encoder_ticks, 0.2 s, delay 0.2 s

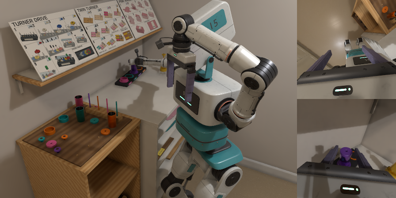R joints 105 124 -108 67 12 -43 -97, 19 -1006 130, -14 -94 -31, -99 15 0, 68. L joints 162 29 -108 91 -27 109 -117, 275 132 425, 0 0 -100, 0 -100 0, 128. Torso joints 319. Base. Camera 755 893 876, -37 -80 -48, -91 42 0
3244,3455,817,2811,2187,1554,940,68,3893,2381,822,3087,1737,3291,718,128,319,0,0,2048

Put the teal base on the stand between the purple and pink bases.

3214,3543,883,2994,2155,1498,925,68,3893,2381,822,3087,1737,3291,718,128,319,0,0,2048
